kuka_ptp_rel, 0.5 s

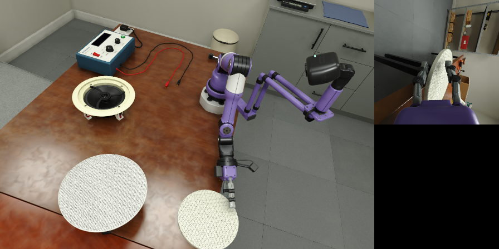R joints -58 52 110 -12 -43 -102, 224 429 9, 35 82 -46, 19 42 89, 38. Camera 605 637 757, -41 -55 -73, -87 47 13

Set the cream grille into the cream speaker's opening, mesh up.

PTP_REL {A1 4.30, A2 0.80, A3 3.62, A4 -14.69, A5 -13.46, A6 -7.26}
GRIP(25.6)
